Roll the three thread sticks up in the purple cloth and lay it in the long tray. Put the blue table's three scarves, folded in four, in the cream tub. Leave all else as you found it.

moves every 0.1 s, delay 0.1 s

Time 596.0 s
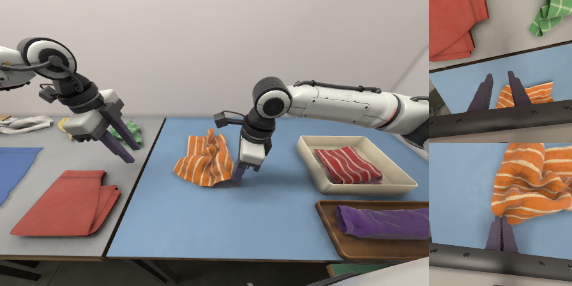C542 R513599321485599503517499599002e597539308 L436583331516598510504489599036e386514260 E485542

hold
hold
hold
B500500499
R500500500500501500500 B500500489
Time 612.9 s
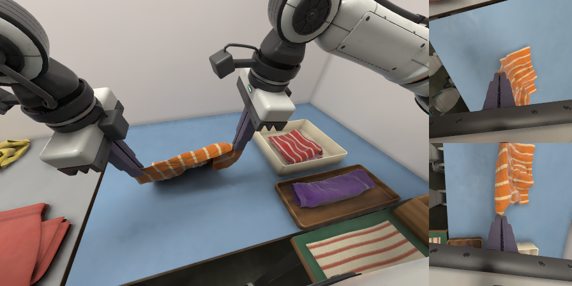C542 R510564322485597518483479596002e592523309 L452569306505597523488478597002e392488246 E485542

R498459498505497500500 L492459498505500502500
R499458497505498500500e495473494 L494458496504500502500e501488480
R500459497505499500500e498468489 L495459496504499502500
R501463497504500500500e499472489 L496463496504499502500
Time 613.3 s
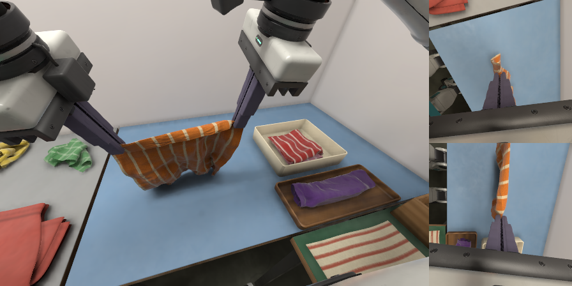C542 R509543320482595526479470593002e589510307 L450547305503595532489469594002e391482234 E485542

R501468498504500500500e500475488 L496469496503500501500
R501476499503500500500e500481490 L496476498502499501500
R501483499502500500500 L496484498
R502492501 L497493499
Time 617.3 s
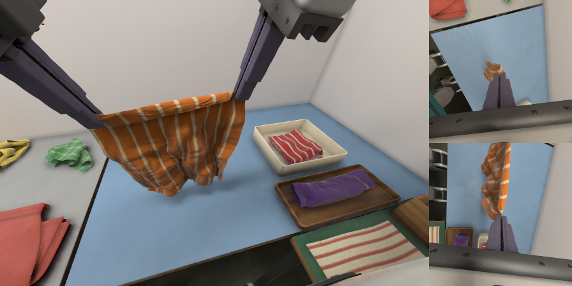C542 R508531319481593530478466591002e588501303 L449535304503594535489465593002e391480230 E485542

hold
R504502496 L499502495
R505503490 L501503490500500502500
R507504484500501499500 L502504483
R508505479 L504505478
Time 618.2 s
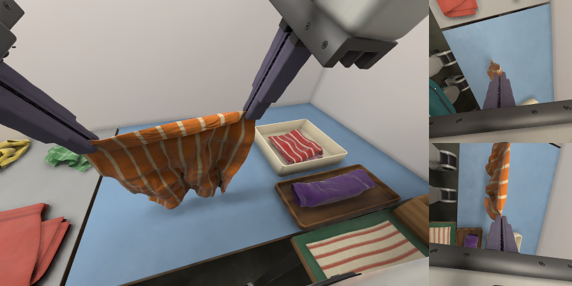C542 R512534303482593531479466592002e592500300 L453538288502593536489464593002e389480222 E485542

R509515473497500498500 L506516472e495504499
R507518479496500499500 L504519478497500500500
R503522493496500499500 L500523492496500500500
R500525506497500499500 L498526504496500500500
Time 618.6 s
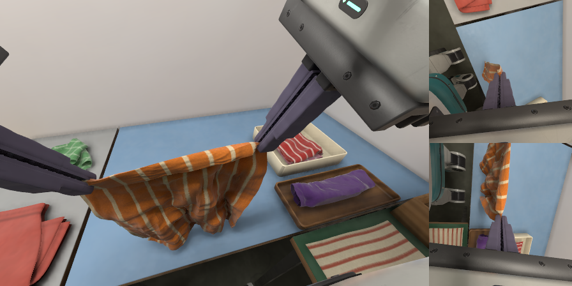C542 R515540293483594528479468592002e594499298 L455544278502594534489467594002e388481221 E485542

R498525516497500499500 L495527515496500500500
R496523522497501499500 L493524522496500500500
R496521526497501499500 L492522525496500500500
R496521528497500499500 L492521526496500500500
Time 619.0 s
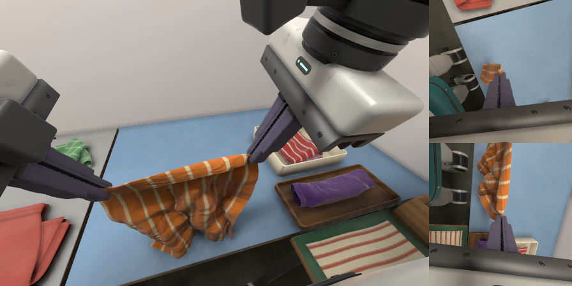C542 R513550299484596524478473594002e594506302 L454554284503596529489472595002e387484228 E485542

R495520529497500499500 L492520527497500500500
R495520529497501498500 L492520528497500500500
R495519528497501498500e495510507 L492520528497500500500
R495519528498500499500e498509505 L492520528497500500500
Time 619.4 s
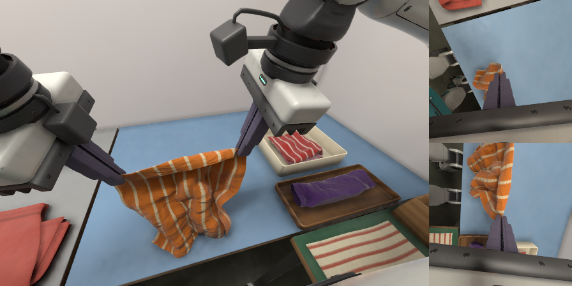C542 R511558311485597518478479595002e592513306 L451562296504597524489477597002e387488237 E485542

R495519529498500500500 L491519528
R495518530498500499500 L491519528498500501500
R494518530 L491520528497499500500
R495518529499501499500 L491519528498499500500
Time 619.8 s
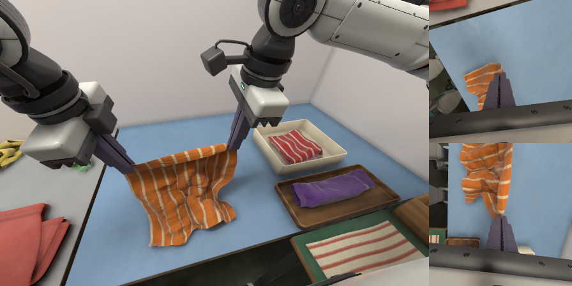C542 R507566323486598514477483596002e590517309 L448570308505598520489481598002e388492246 E485542

R496517526498501499500 L492517525498500501500
R497515523 L493515522
R498512518499500499500 L495513517499500500500
R499508512 L496509511e504503507
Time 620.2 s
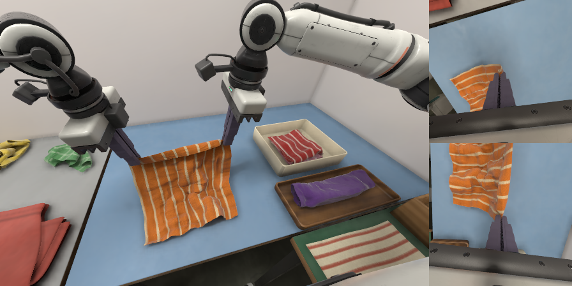C542 R504573335487598512477486596002e585522312 L445577320506598517489484598002e391498255 E485542

R501505506 L497505505
L498503501
hold
hold
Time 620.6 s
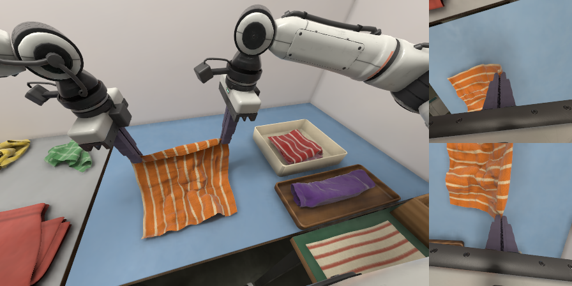C542 R504574337487598511476486596002e584522313 L444578322506598517489484598002e392498256 E485542

hold
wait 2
Le499505503
L499502500e494515505
Le490523507
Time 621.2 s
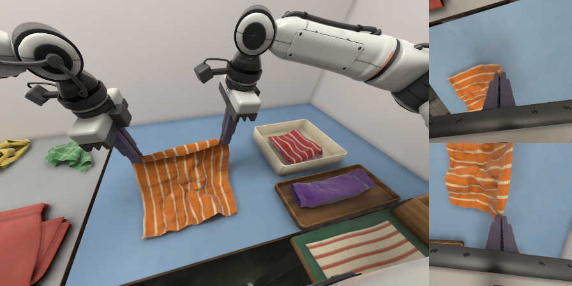C542 R504574337487598511476486596002e584522313 L444578322506598517489484598002e390500256 E485542

Le490526508
Le492526508
R502502501 Le494526508
Le495527508
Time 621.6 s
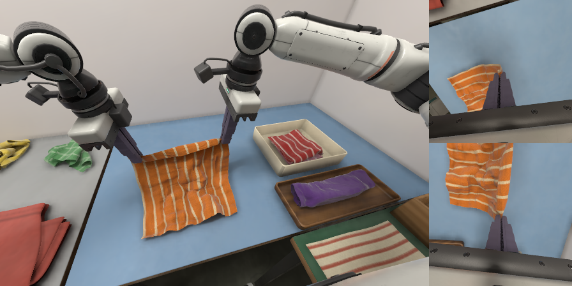C542 R504574337487598511476486596002e584522313 L444578322506598517489484598002e387509258 E485542

R502502501 L498503499e496525507
R501505500 L499506499e497517504
R501508499501501499500 L500509498500499501500
R503509495502501499500 L501510494501499501500
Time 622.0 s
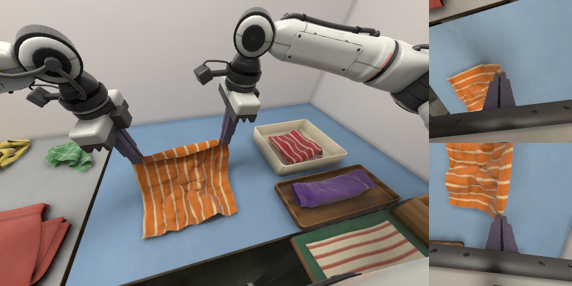C542 R504576337487598512477485596002e584523313 L444580322506598517489484598002e384519261 E485542

R504508489503501498500 L503510489502499502500
R505507483504501498500 L504508484503499502500
R506506480504501498500e507495496 L505506481503500502500
R507507478504500498500 L505507480503500502500
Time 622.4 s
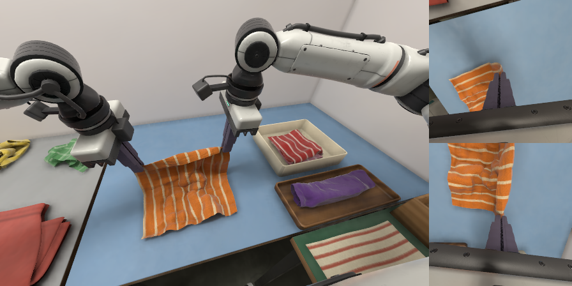C542 R505578330490598518477480595002e587522312 L446583316503598521488479597002e382519258 E485542

R506508478503500498500 L505508480503500502500
R506510478503501498500 L505508481502500502500
R506512479503501499500 L504509482502500503500
R505514481503500499500 L504511483502500503500
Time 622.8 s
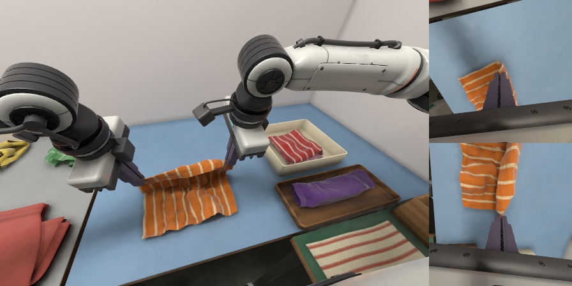C542 R508582321492597524477475594002e588522311 L448586307500597526489474596002e381519257 E485542

R504516482503500499500 L504513485502501502500
R503517483503500499500 L503515486502502502500
R503518484503500499500 L503516487503502502500e498527505
R503520486503500500500 L503516489503502502500e498552508
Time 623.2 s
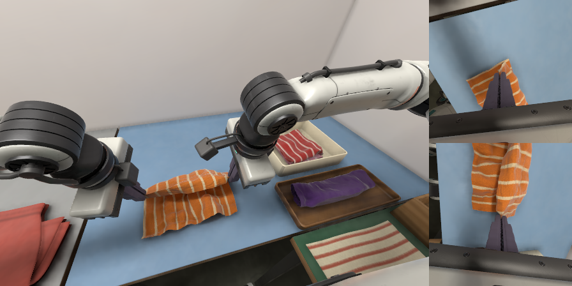C542 R509590313493595529477470593002e587524312 L450592301497595530492470595002e380525258 E485542

R503521488502500500500e499506502 L502516491502502502500e500553506
R502519491502500499500e494506504 L502515493502503502500e502535502
R501516493 L502513494502503502500e502522501
R501513495501500500500 L501510495e501514500
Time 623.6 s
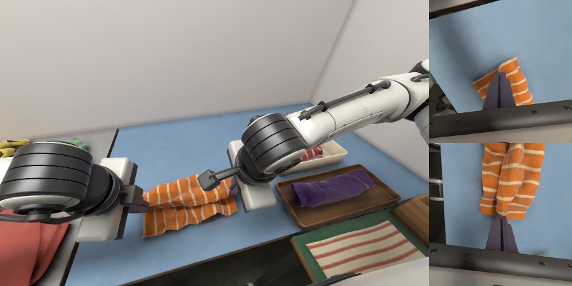C542 R510597309493594532477467592002e585526313 L451598298496594533496467594002e380540259 E485542

R501508497501500500500 L501507497501501501500e500507500
R500504498 Le501503501
R500501499
hold
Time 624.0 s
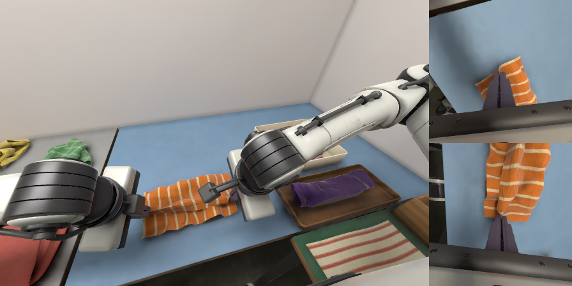C542 R510600308494594533477466591002e584528314 L451600297495594534498466594002e381544259 E485542

hold
R500500498 L501500497498502500500
R500500496499500499500 L502499494497503501500
R500499495499500498500 L502498494498504501500
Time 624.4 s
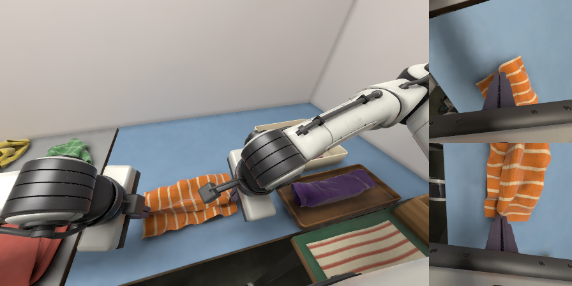C542 R511600307494594532477467592002e583528314 L452600295496595532500468595002e381544260 E485542

R500499496499500498500 L502499495498504501500
L501500497
R500500499 L501500499
hold
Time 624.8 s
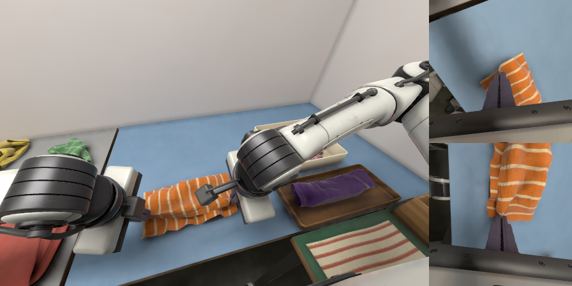C542 R511600306496595531476469592002e582528315 L452600294496595531504470595002e381543260 E485542

hold
R500500500500500500540 L500500500500500500540
R500500500500500500540 L500500500500500500540
R500500500500500500540 L500500500500500500540
R500500500500500500540 L500500500500500500540
R500500500500500500534
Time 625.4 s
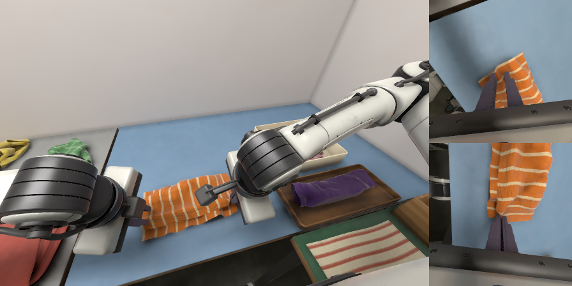C542 R511600306496595531476469592021e582528315 L452600294496595531504470595040e381543260 E485542

hold
hold
hold
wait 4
R500499500499502501465 L500499501499502500503
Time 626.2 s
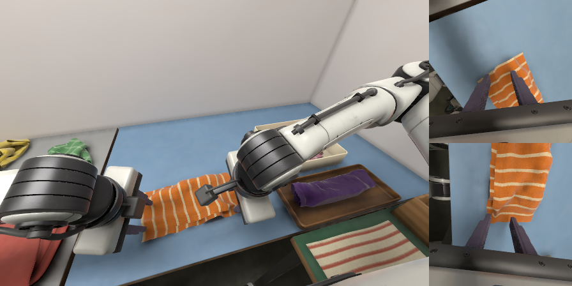C542 R511600306496595531476469592044e582528315 L452600294496595530504470595048e381543260 E485542

R500497500498505502500 L500497502498504500500
R499495500497507502500 L500495503498505501500
R498494499497509503500 L501494503497507501500
R498493499496511504500 L501493504496509501500
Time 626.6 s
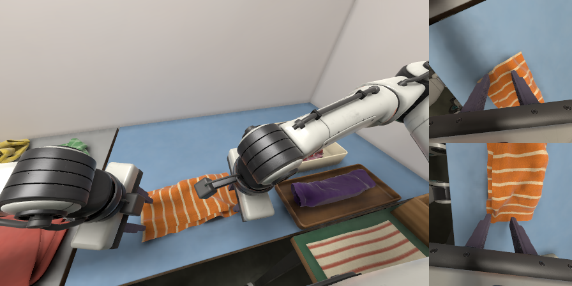C542 R510599306496596529483471594038e582527314 L452599295497596529509472596051e381542260 E485542

R498492500495513504500 L500492505496510502500
R497492499495514504500 L501492505496511502500
R497494499496514503500 L501494506496511501500
R497497499497513503500 L501497507496511501500
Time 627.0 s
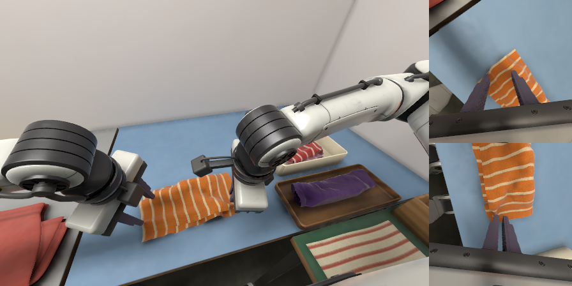C542 R509595305495597523506478597008e583527314 L453595297499598522526479594051e382540261 E485542

R496499498497514502500 L502499507496512501500
R495500497497515502500 L503499507497512501500
R495500497498514502500 L503500507497511501500
R496500498498514502500e494497502 L503500507497512500500
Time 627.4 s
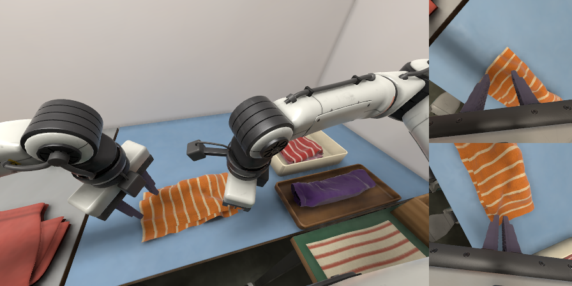C542 R507594304496598519528482594008e581527315 L454594300501599516543485589051e384539263 E485542

R496500498498514501500e492495502 L502500507497512500500
R496501497498514501500 L502501508497512501500
R496501497497514502500 L502500508497512501500
R496500498497515502500 L503499507497511500500
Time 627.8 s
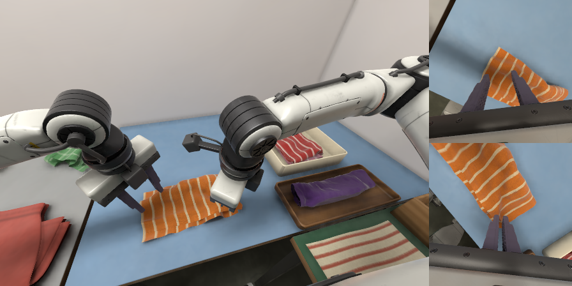C542 R506595303498598517546485588008e578526316 L455595303502599511557489581051e386540265 E485542

R495500497498515502500 L503500507497511500500
R495500497498514502500 L502501507497512501500
R496500498498514502500 L502500507497512501500
R496500498498514502500 L502500507498512500500
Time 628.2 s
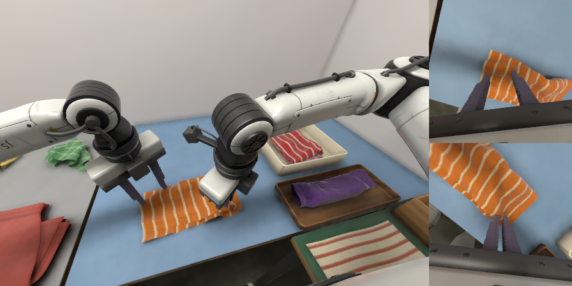C542 R504595302499599514567491573008e576527316 L456595307503600505573495568051e389540268 E485542

R496500497497514502500 L502500507498512500500
R495500497497514501500 L502500507497512501500
R495501498498515501500 L502500508497511501500
R495501498498515502500 L502500508497511501500
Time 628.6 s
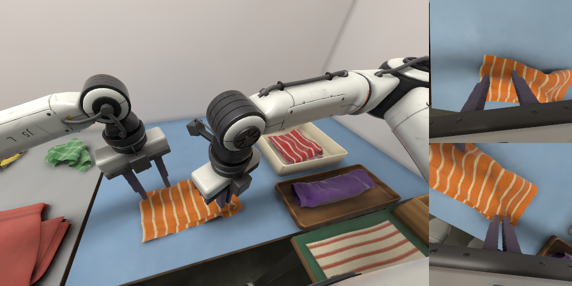C542 R501595301499599510582495557008e573527317 L457595310503600500585498553051e392539271 E485542

R496501497497514502500 L502501507497512501500
R497506498497514502500 L502506507497512500500
R497512498498514501500 L501512506498511499500
R498518498499511500500 L501519504499509499500
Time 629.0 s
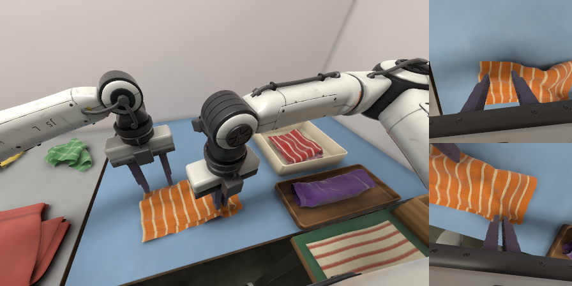C542 R500597300498600506593499537008e572529317 L457597313502600494593500537051e396540274 E485542

R498521499499507500500 L500523503499506500500
R499520500e499508501 L500521502499503500500
R500515500500501501500 L501515501
R500508500 L500508500501500500497
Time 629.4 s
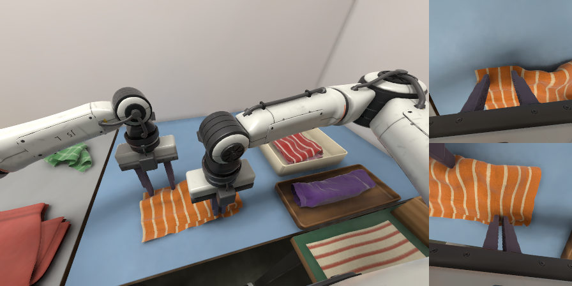C542 R499606299499600505596500528008e572533318 L458606314502600492596501530051e397545274 E485542

R500503500500500500500 L500503500501500500508
R500500500
hold
hold
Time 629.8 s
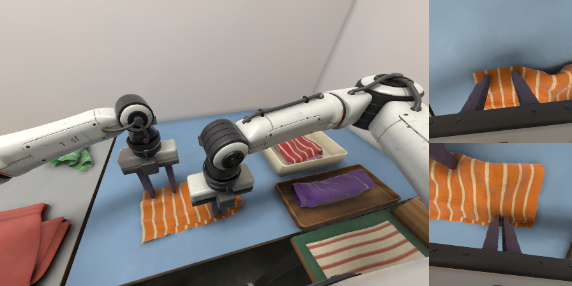C542 R499607299499600505596500528008e572534318 L458607314502600493596500529049e397545274 E485542

hold
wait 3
R500501500 L500501500
L500502500
R500501500 L500503499
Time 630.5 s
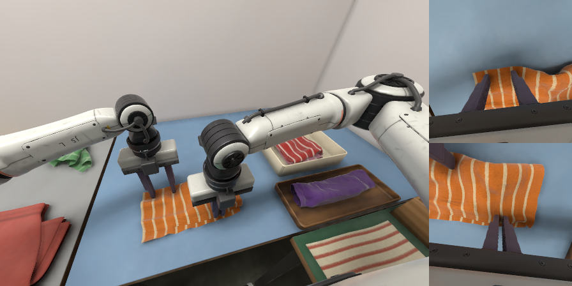C542 R499607299499600505596500528008e572534318 L458608314502600493596500530049e397545274 E485542

R500501500 L500503499
R500502500 L500503500
hold
hold
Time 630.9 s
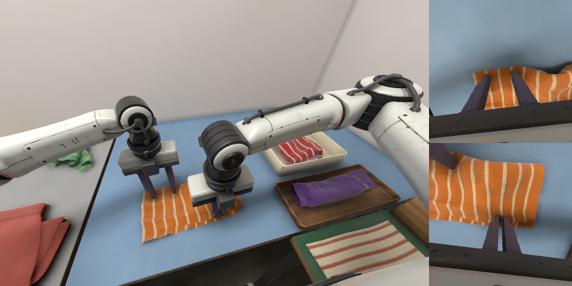C542 R499608299499600505596500528008e572534318 L458608314502600494596500530049e396546274 E485542

R500501500
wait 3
R500492500 L500494500499500500500
R499483499 L500486500498500500500
R499479499 L501480500
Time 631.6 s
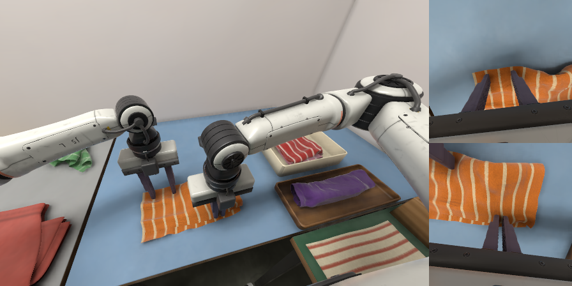C542 R499605299499600505596500528008e572532318 L458606314502600493596500530049e397544274 E485542

R499481499 L501480501499500500500
R500488500 L501488501
hold
R500500500
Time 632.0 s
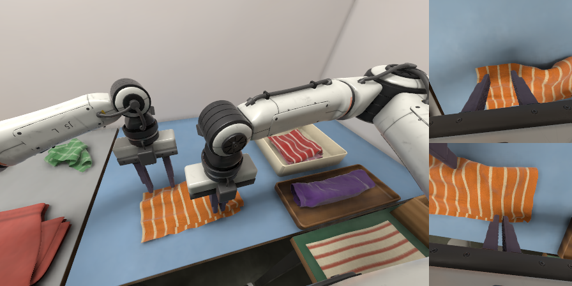C542 R499599299499600505596500528008e572530318 L458600314502600491596501530049e398542275 E485542

hold
R499500499500499500536 L500500500500500500495
R496498497 L505498502
R492496495 L511495504499499500500
R487495493501499500500 L518493507
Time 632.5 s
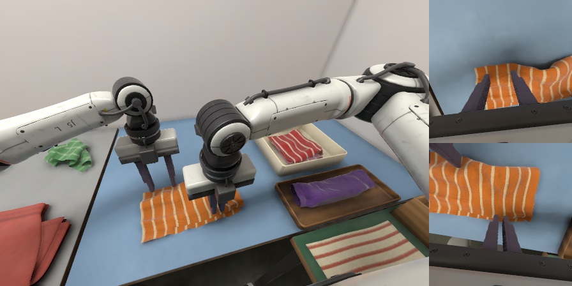C542 R498598298499600505596500529021e571529318 L459599315502600491595501530044e398541275 E485542

R482494490 L524493509499499499500
R480496488501499500500 L526495509499499499500
R480499489501498501500 L526498509499499499500
R483501492501498501500 L521501507499500499500
